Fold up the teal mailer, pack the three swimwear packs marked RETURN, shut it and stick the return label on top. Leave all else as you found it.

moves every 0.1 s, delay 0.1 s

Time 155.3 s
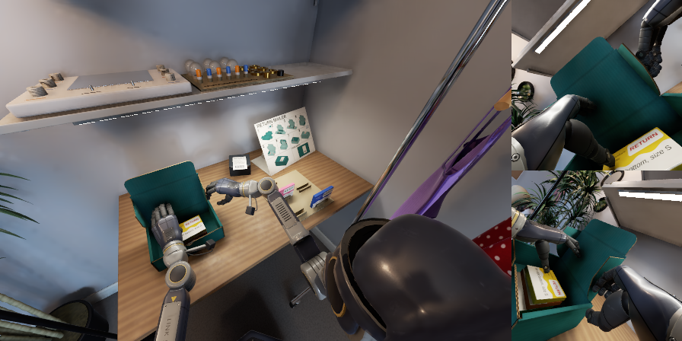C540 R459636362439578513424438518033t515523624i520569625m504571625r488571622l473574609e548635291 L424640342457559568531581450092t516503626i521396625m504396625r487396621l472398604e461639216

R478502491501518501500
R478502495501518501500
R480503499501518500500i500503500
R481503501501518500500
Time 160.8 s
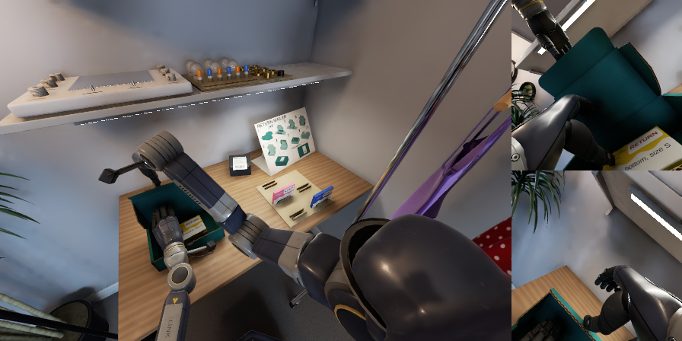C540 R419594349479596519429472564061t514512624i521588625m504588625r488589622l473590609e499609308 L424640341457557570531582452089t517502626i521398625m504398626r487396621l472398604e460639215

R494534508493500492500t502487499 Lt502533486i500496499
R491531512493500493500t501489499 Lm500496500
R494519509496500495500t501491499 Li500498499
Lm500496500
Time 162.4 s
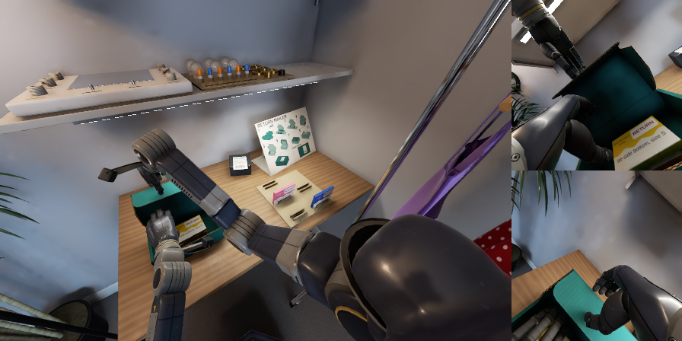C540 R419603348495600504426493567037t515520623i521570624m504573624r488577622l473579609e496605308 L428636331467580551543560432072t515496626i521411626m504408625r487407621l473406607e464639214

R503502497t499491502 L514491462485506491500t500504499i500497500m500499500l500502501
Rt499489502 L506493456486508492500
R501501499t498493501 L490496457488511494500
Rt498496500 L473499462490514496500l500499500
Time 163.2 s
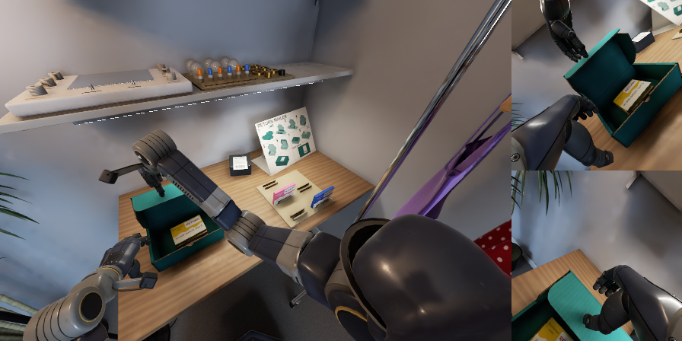C540 R420604347495600504426494567047t515514625i521575625m504576625r488577622l473579609e497606308 L417634301493597525523526406076t515498625i521408626m504407625r487407621l473406607e461639216

R502505499498500498500t498502500 L459503497497519502500
R505508494498500498500t499503500 L462504512498519503500
R510512485498500497500t499503500e507510498 L465505524498518504500
R514515478t499503500 L467505533499517505500
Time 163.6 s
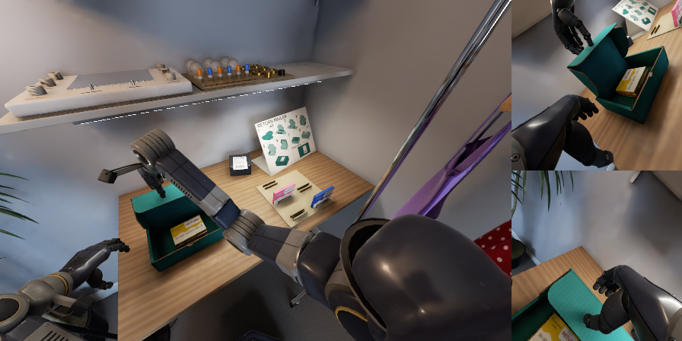C540 R421606346499600501426499567046t515515625i521575625m504576625r488577622l473579609e496605307 L399636299499597522495522403076t515498625i521408626m504407625r487407621l473406607e456632242

R516516476501499501500t500503499 L469505538500517506500
R516517477502499503500 L471506539500517506500e465473528
R515518478503500504500 L472506540499517506500e464470525
R514518480504500504500t501501500 L479507538499517507500
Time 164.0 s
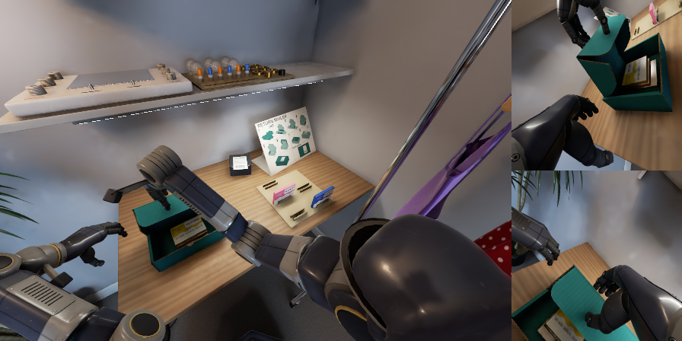C540 R427612336498600501425498567043t514518624i521575625m504576625r488577622l473579609e502614303 L385638315498598522468520408076t515498625i521408626m504407625r487407621l473406607e440621257

R513519481504500504500 L488509535499517507500
R509514486503500503500i501500500 L499511531499517506500
R504507493 L510511527499517506500
L512509519499512505500
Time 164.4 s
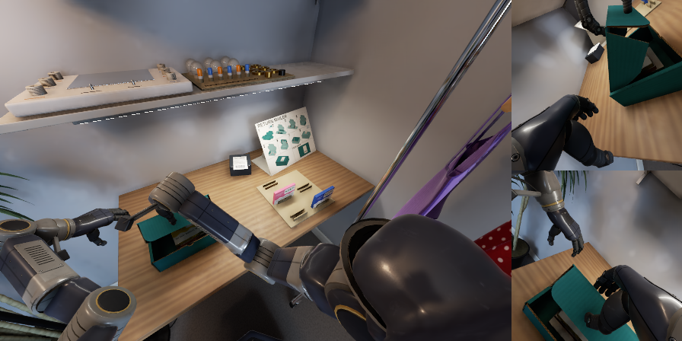C540 R432618329493599507426490566045t514516624i521577625m504576625r488577622l473579609e510624297 L379642331495598520442514419076t515498625i521408626m504407625r487407621l473406607e427610263

Rt501503500 L507505508499505503500
Ri500499500
hold
Rt501504501
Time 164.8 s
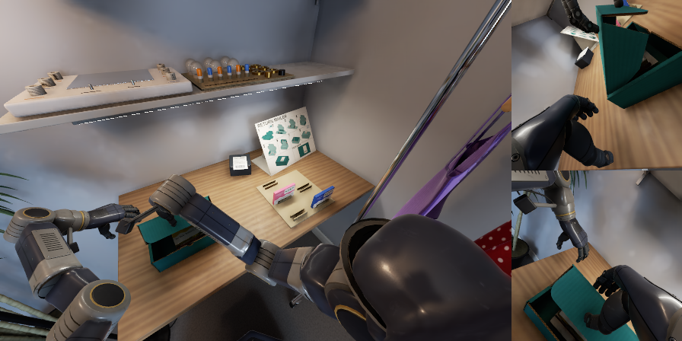C540 R432619329493599507426490566046t515516624i521577625m504576625r488577622l473579609e510624296 L382644335493598519433510426076t515498625i521408626m504407625r487407621l473406607e425607265

Ri500498500
Rt501505500
L501499501
hold
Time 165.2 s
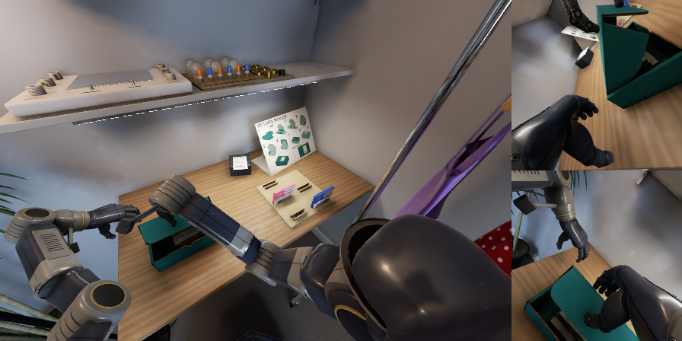C540 R432619329493599507426490566045t515516625i521576625m504576625r488577622l473579609e510624296 L382644335493598520433510426076t515498625i521408626m504407625r487407621l473406607e426608265

R500502500500500501500t501505499
Rt501506499 L501500499
hold
R500501500t501500500i500504500m500505500r500505500l500505500 L505500502500501501500t500506500i500494500m500495500r500495500l500495498
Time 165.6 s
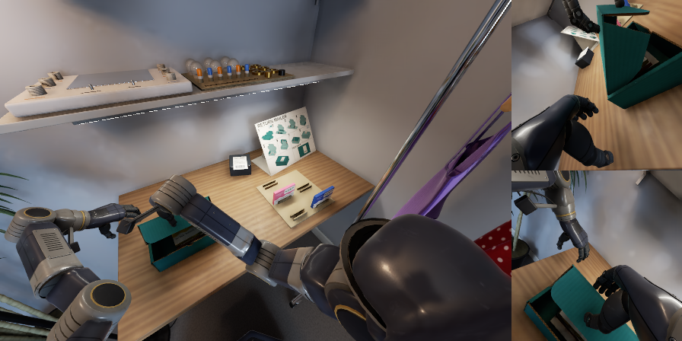C540 R432619329492599507426490566045t515516624i521576625m504576625r488577622l473579609e510625296 L382644336493598520433510426076t515498625i521408626m504407625r487407621l473406607e425607265

R499501501t500499500i500506500m500506500r500506500 L518503512499506503500t500513499i500489500m500487500r500490500l500492496
R498501502t500498500i500506500l500505500 L531507522497510505500t500512498i500490499l500492496
R498500502t501498500i500503500l500502500 L538507524497511505500i500494499m500492500r500494500l499493496
L539504522498509504500i500497499r500495500
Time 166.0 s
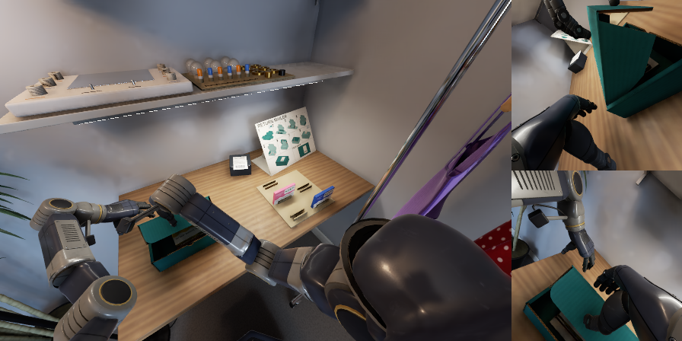C540 R432619329492599507426490566053t515514624i521582625m504581625r488582622l473584609e510624297 L389646341490598518427506432096t515510624i521397625m504396626r487398622l473400605e428607267

Ri500499500 L539503520499507502500
R500503499 L535502515500505501500t500501500
R502510497503500503500t500501500 L524501501500503500500e515504502
R504518495505500505500 L512500490500501500500
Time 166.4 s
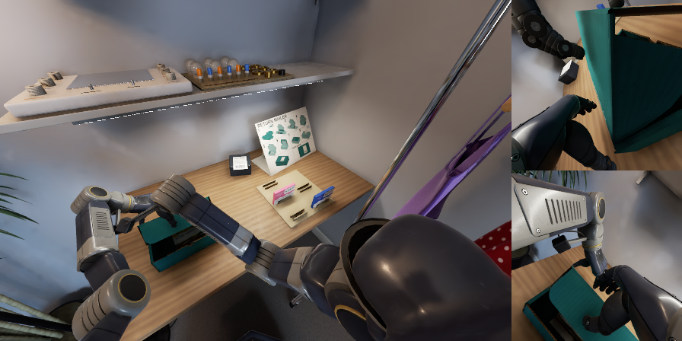C540 R431619329492599507426490566056t515511624i521582625m504582625r488583622l473585609e510624296 L405648349488598517420501440096t515512623i521394624m504394626r487393622l472398603e434606269

R504522494506500507500 L504499491
R504522494508500509500
R505522494509500510500t500504500
R505522494509500510500t500505500
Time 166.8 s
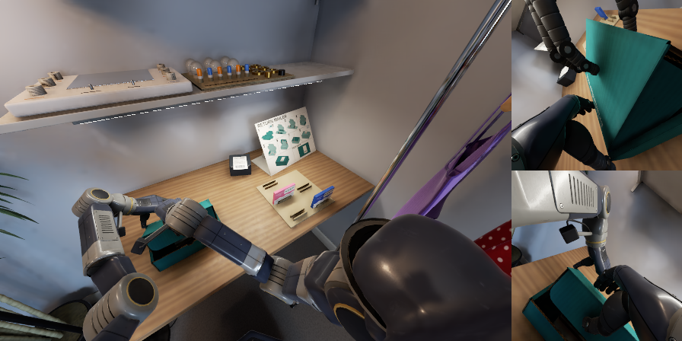C540 R432627327483597515427477565058t515509624i521582625m504582625r488583622l473585609e520632288 L408648347488598517419501441096t514513623i521394624m504394626r487393622l472398603e438609268

R505521494509500510500t500506500 L501500498t502499501
R505519494508500509500t500507500 Lt503499501
R503512496505500506500
Rt500507500 L501500499t504499501
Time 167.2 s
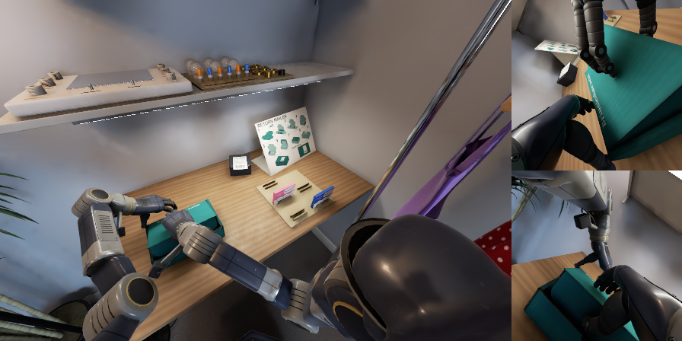C540 R434636324470591527432459561057t515510624i521582625m504582625r488583622l473585609e533638276 L408648347488598517419501441096t513513623i521394624m504394626r487393622l472398603e438609268

hold
Rt500507500 Lt505499501
R500500501500500499500t500501500i500506500m500505500r500505500l500505500
R502503499496501495500t500497501i500509500m500508500r500508500
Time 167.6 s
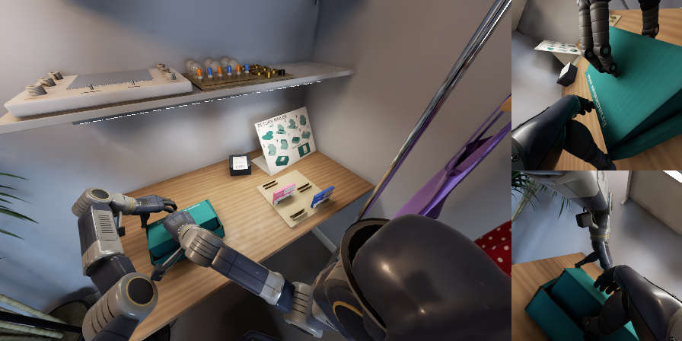C540 R435637324469591527432459561056t515511624i521582625m504582625r488583622l473585609e534639274 L407647347488598517419501441096t514513623i521394624m504394626r487393622l472398603e438608268

R503506496493502492500t500496501i500507500 Lt505498501
R505508494492503491500t499496500l500503499
R507511493491503491500t500497500
R507514493492503492500t500497499
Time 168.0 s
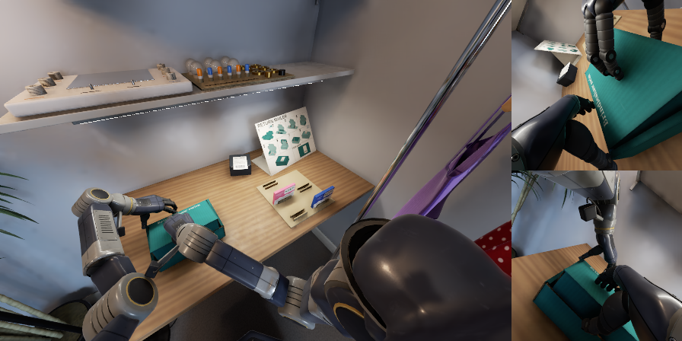C540 R436639323479596520431470566069t515506625i521591625m504591625r488590622l473590609e531638277 L408648347489598517419501441096t516512623i521394624m504394626r487393622l472397603e438608268

R507515494494502493500 Lt501499500
R505515495495501495500m501498500 Lt498500500
R503512497497501497500 Lt497501500
R502510498m501497501
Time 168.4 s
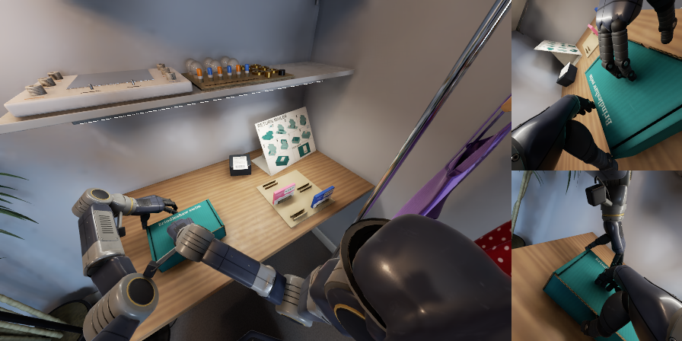C540 R439645320488599512431483570073t515504624i521590625m504593624r488590622l472592608e529637278 L408648347489598517419501441096t517511623i521394624m504394626r487393622l472397603e438609268

R501509498498500498500m500495501
Lt499501500
Rm500494501
R502504499t500506500i500495500m500493501r500495500l500495501
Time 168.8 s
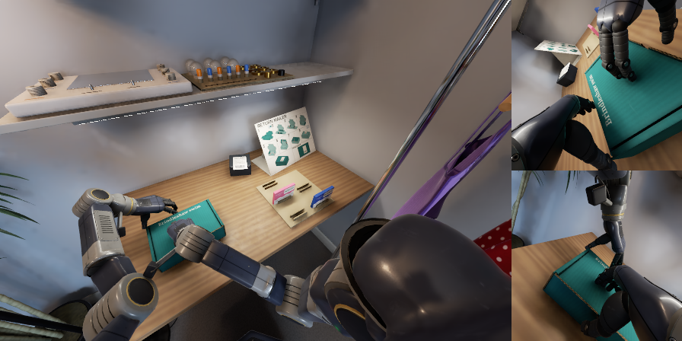C540 R439645321488598512431483570074t515503624i521591625m504593624r488590622l472592608e529637278 L408648347489598517419501441096t515512623i521394624m504394626r487393622l472397603e437609269

R503487500t500513500i500488500m500487501r500488500l500488501
R507469505499500499500t500513500i500488500m500487501l500488501
R518464518503499503500t500505500i500494500m500488500r500495500l500496500
R530472528505499505500t500503500i500495500m500495500r500496500l500498500
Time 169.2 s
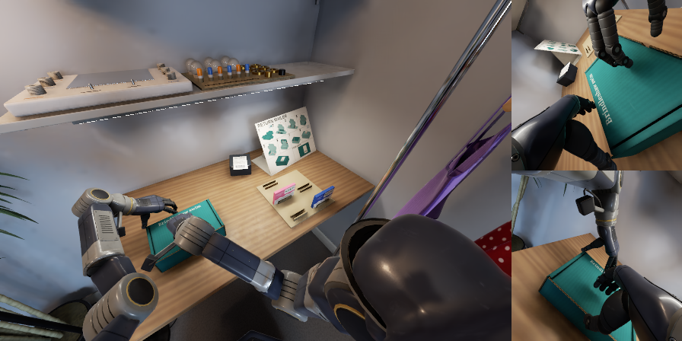C540 R441637322488599512431483570050t515515624i521580625m504581625r488579622l473580609e527636280 L408648347489598517419501441096t515512623i521394624m504394626r487393622l472397603e438608268

R535479533506499506500t500499500i500499500m500500499
R534482536507501506500t500506500i500496500m500500499
R530486539507504506500t500502500i500499500m500498500
R527491542507508505500t500505500i500497500
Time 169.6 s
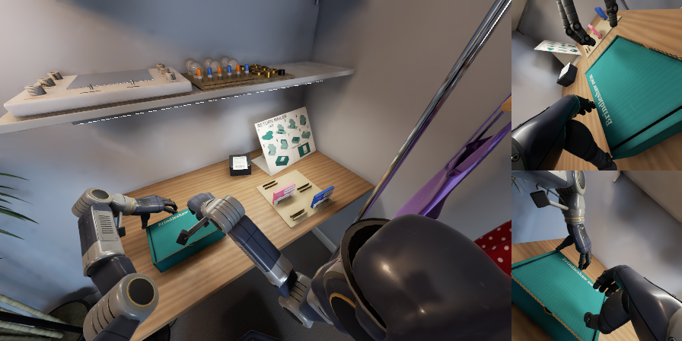C540 R455628338480596521433471568045t515518624i521576625m504578625r488577622l473579609e532638279 L408648347489598517419501441096t515512623i521394624m504394626r487393622l472397603e438609268

R524495544507511504500t500499500i500501500
R522498545507513503500i500501500
R521500546507514503500i500501500
R521500546507515503500
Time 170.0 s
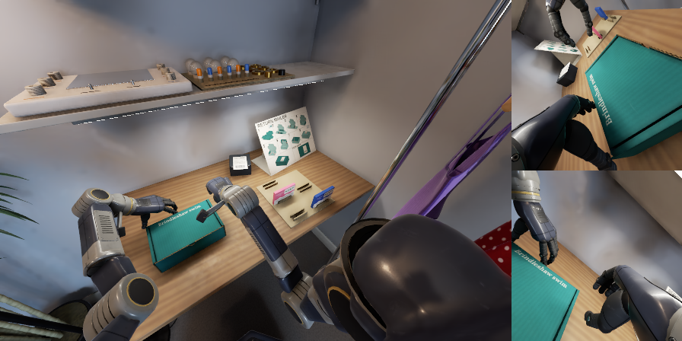C540 R465626358479592534447460575043t515518624i521576625m504576625r488577622l473579609e535638279 L408648347489598517419501441096t515512623i521394624m504394626r487393622l472397603e438609268

R521500545507515503500
R520500545507515503500
R520500546507515504500
R520500546507515504500
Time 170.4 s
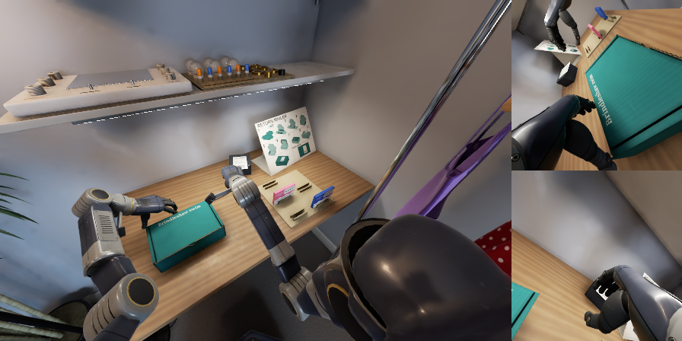C540 R473626377483588545464452580044t515518624i521576625m504576625r488577622l473579609e533637282 L408648347489598517419501441096t515512623i521394624m504394626r487393622l472397603e438609268

R519500546507515503500
R517503545507514503500
R513512543507511503500
R508521540507507502500
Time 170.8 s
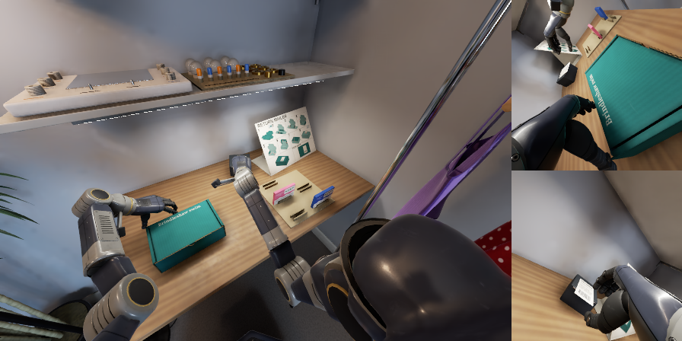C540 R483628400491581557487442580044t515518624i521576625m504576625r488577622l473579609e530634288 L408648347489598517419501441096t515512623i521394624m504394626r487393622l472397603e438609268

R502528536506504501500
R498529529504501501500
R497519515503500500500
hold
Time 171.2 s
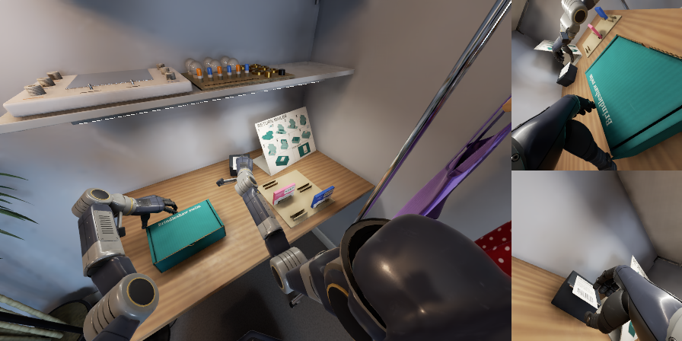C540 R484639415493577563491437577044t515518624i521576625m504576625r488577622l473579609e527632294 L408648347489598517419501441096t515512623i521394624m504394626r487393622l472397603e438609268

hold
hold
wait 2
R500498498
R500497497
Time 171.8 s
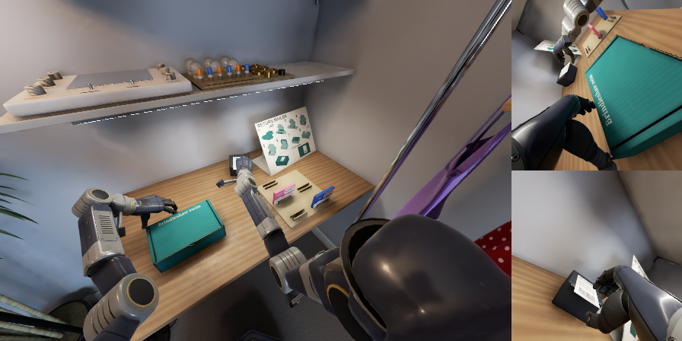C540 R484640415493577564491436576044t515518624i521576625m504576625r488577622l473579609e527631294 L408648347489598517419501441096t515512623i521394624m504394626r487393622l472397603e438609268

hold
R500499498
hold
hold
R500506508t500505500i500495500m500495500r500495500l500496500
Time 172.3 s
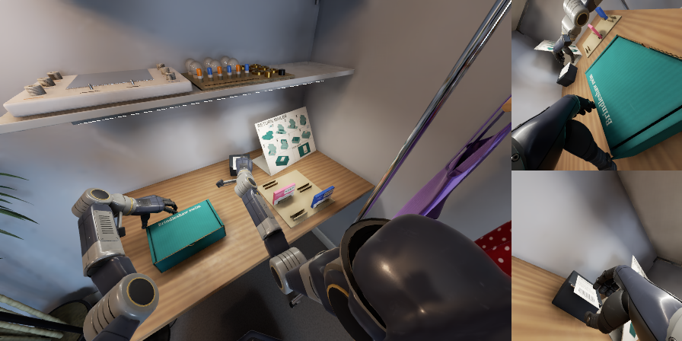C540 R483639415493576564491436576044t515518624i521576625m504576625r488577622l473579609e527632294 L408648347489598517419501441096t515512623i521394624m504394626r487393622l472397603e438609268

R499512517502500501500
R498510519i500495500m500495500r500495500l500496500e495490516
R497505515t500504500i500495500m500495500r500494500l500496500
R500501508i500495500m500495500r500494500l500496500
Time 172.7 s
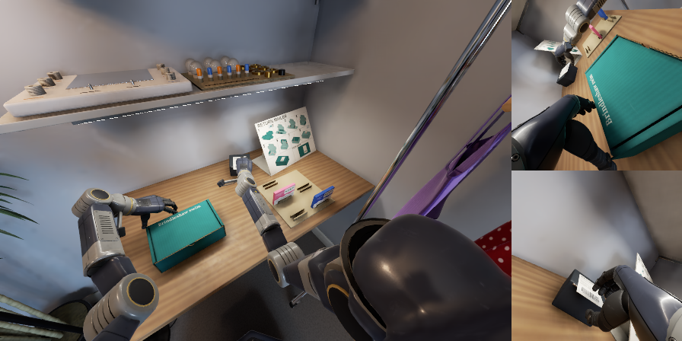C540 R483643421492576565491434575034t515522624i521572625m504571625r488572622l473575609e525629298 L408648347489598517419501441096t515512623i521394624m504394626r487393622l472397603e438609268

Rt500504500i500495500m500495500r500494500l500496500
R501498499t500504500i500495500m500495500r500494500l500496500
Rt500504500i500495500m500495500r500494500l500495500
Rt500504500i500495500m500495500r500494500l500495500
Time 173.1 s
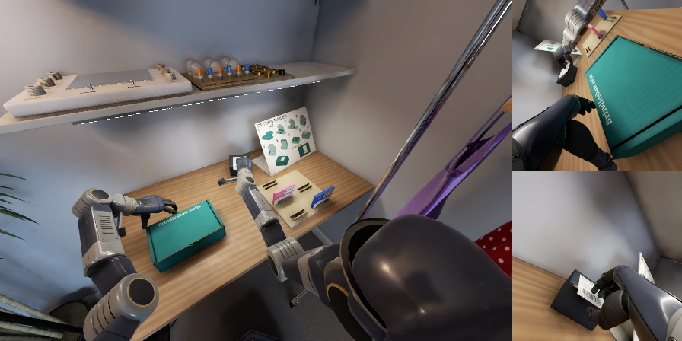C540 R483644423492575565492434575024t515526624i521565625m504565625r488564622l473570609e525628300 L408648347489598517419501441096t515512623i521394624m504394626r487393622l472397603e438609268

Rt500504500i500495500m500495500r500494500l500495500
Rt500504500i500495500m500495500r500494500l500494500
Rt500504500i500494500m500495500r500494500l500495500
Rt500505500i500494500m500495500r500494500l500494500
